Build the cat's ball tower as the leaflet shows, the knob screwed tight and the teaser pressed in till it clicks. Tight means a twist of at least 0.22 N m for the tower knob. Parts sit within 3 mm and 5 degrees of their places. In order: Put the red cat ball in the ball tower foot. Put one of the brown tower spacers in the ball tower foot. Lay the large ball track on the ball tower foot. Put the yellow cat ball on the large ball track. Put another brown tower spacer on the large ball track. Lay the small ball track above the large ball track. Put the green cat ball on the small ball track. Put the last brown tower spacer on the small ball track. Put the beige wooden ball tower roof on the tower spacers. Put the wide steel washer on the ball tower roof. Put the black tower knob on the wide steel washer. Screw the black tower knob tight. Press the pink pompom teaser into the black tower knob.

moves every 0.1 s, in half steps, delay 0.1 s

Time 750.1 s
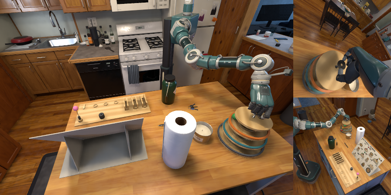C540 R618616357498600500487500401018t517523607i517569608m506544567r490542560l478540554e568587445

R507510510496500499500
R502506508
hold
hold
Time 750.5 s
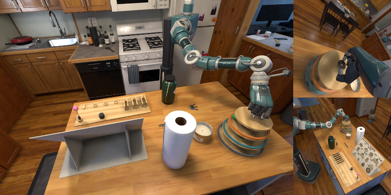C540 R619618358499600498487498401018t516523607i517569608m506544568r490542560l478540554e568589445

hold
hold
hold
R497496503
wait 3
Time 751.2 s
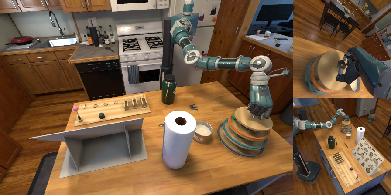C540 R619618358499600498487498401018t516523607i517569608m506544568r490542560l478540554e567589445

R499502504
R501508504501500498500
R501512504
R499512504
R500514506
